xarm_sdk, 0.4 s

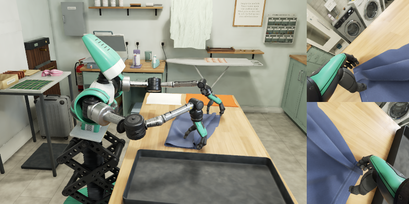R 595 -209 184, -49 7 -87, 86 -13 -50, 69, tips 15 4 124, 21 88 125, 4 87 125, -13 86 122, -28 89 109. L 768 181 181, -3 1 -100, -99 14 3, 69, tips 15 -4 125, 21 -89 125, 4 -88 125, -13 -86 123, -29 -88 110. Base. Camera 479 -1419 879, -7 93 -37, 100 8 0
right.set_servo_cartesian([594.6, -209.3, 184.0, -150.0, 0.1, 81.6])
right.set_gripper_position(607)
right.move_thumb(15.3, 4.0, 124.2)
right.move_index(21.0, 88.4, 124.8)
right.move_middle(4.0, 86.7, 125.4)
right.move_ring(-12.5, 86.2, 122.1)
right.move_little(-28.0, 88.9, 109.3)
left.set_servo_cartesian([768.2, 180.8, 181.0, 178.0, 0.2, -98.3])
left.set_gripper_position(611)
left.move_thumb(15.1, -4.4, 124.5)
left.move_index(20.9, -88.7, 125.3)
left.move_middle(4.1, -88.2, 125.4)
left.move_ring(-12.8, -86.2, 122.7)
left.move_little(-28.8, -88.2, 109.6)
base.move(0.0, 0.0, 0.0)

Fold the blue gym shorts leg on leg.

right.set_servo_cartesian([593.5, -209.4, 187.4, -153.7, 0.1, 81.6])
right.set_gripper_position(651)
right.move_thumb(15.3, 4.2, 124.4)
right.move_index(21.0, 92.4, 124.8)
right.move_middle(3.9, 91.7, 125.7)
right.move_ring(-12.5, 89.9, 121.6)
right.move_little(-28.0, 91.6, 108.9)
left.set_servo_cartesian([767.5, 180.2, 182.9, 179.2, 0.4, -98.3])
left.set_gripper_position(628)
left.move_thumb(15.2, -4.0, 124.7)
left.move_index(20.9, -89.9, 124.9)
left.move_middle(4.5, -89.0, 124.9)
left.move_ring(-12.2, -90.1, 122.0)
left.move_little(-27.9, -91.9, 108.4)
base.move(-0.1, -0.2, 0.0)
